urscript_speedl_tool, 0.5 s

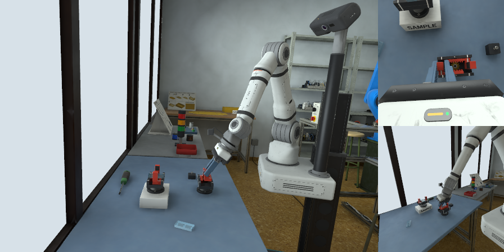R 95 369 996, -53 85 -2, -3 0 100, 15. Base. Camera 469, 1 18 98, 100 -6 0

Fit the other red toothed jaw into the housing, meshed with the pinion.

speedl(in_tool([-0.011, 0.002, 0.019, 0.00, 0.00, 0.00]), a=5)
rq_move(255)
set_base([0.000, 0.000, 0.000])
